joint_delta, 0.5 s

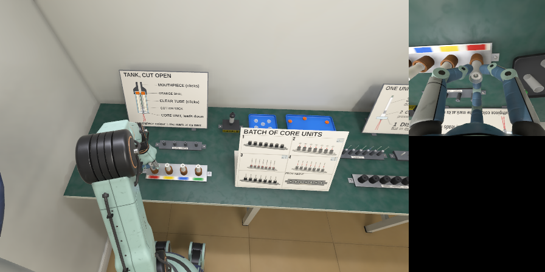R joints -15 19 116 -7 37 -35, 394 103 80, -1 -3 -100, 56 83 -3, 16, tips 0 -17 145, 13 7 145, -15 9 145. Torso joints 218. Base. Camera -31 -171 996, 54 4 -84, 4 -100 -2

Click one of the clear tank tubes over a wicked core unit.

R500493500502507499498t500524486i470483476m531482477 B500500500
